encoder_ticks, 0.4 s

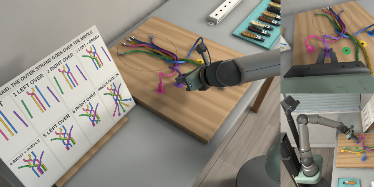R joints -103 18 -72 119 -41 27 81, 504 228 37, 73 -15 -67, -20 -98 0, 17. Torso joints 315. Camera 184 870 751, 41 -52 -75, -79 -61 0
873,2256,1231,3401,1587,2352,2975,17,315

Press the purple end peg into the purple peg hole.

892,2273,1245,3410,1596,2332,2979,0,314
